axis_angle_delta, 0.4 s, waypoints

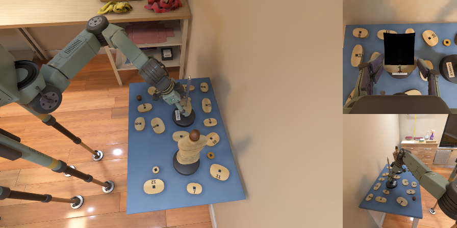R 726 -223 894, 48 -21 -85, -41 -91 0, 85. Base. Camera 465 -552 1518, 26 44 -86, 87 -49 1

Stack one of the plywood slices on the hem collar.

position: 0.0 0.0 -1.6; gripper: 7.9
base: 0.0 0.0 0.0
